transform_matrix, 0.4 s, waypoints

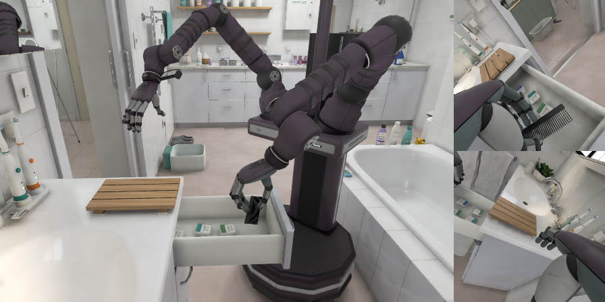R 657 -279 254, 0 0 -100, 89 45 0, 114, tips 15 -48 120, 21 134 123, 4 134 123, -13 134 119, -31 134 100. L 646 174 119, -1 1 -100, -51 86 2, 21, tips 15 -25 139, 21 -60 140, 4 -62 140, -13 -58 136, -28 -60 121. Camera 1197 576 564, -68 -62 -39, -67 74 0
right matrix: -0.453 0.891 -0.004 0.657 0.891 0.453 -0.002 -0.279 0.000 -0.004 -1.000 0.254; gripper: 0.114; thumb: 0.015 -0.048 0.120; index: 0.021 0.134 0.123; middle: 0.004 0.134 0.123; ring: -0.013 0.134 0.119; little: -0.031 0.134 0.100
left matrix: -0.860 -0.510 -0.009 0.646 -0.510 0.860 0.014 0.174 0.001 0.017 -1.000 0.119; gripper: 0.021; thumb: 0.015 -0.025 0.139; index: 0.021 -0.060 0.140; middle: 0.004 -0.062 0.140; ring: -0.013 -0.058 0.136; little: -0.028 -0.060 0.121

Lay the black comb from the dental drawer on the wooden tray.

right matrix: -0.453 0.891 -0.003 0.657 0.891 0.453 -0.002 -0.279 -0.001 -0.004 -1.000 0.254; thumb: 0.015 -0.049 0.120; middle: 0.004 0.135 0.123; ring: -0.013 0.134 0.118
left matrix: -0.777 -0.630 -0.012 0.682 -0.630 0.777 0.011 0.134 0.002 0.016 -1.000 0.202; gripper: 0.007; thumb: 0.015 -0.029 0.138; index: 0.021 -0.058 0.139; middle: 0.004 -0.059 0.139; ring: -0.013 -0.057 0.136; little: -0.028 -0.061 0.120
